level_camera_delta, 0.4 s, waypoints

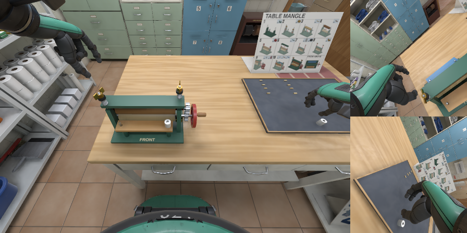R 520 364 309, 35 93 10, -26 0 97, 30, tips 15 24 125, 24 69 126, 6 69 126, -10 40 66, -22 39 59. L -238 205 315, 0 100 0, -9 0 -100, 24, tips 22 -28 125, 21 -99 125, 5 -36 72, -9 -33 67, -19 -33 62. Base. Head 0 46. Camera 484, 0 80 60, 100 0 0

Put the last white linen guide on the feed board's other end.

R597538508500529498499t500500500i500500500m500500500r500500500l500500499 L500500500500500500499t501500500i500500500m500500500r500500499l501500500 B500500500
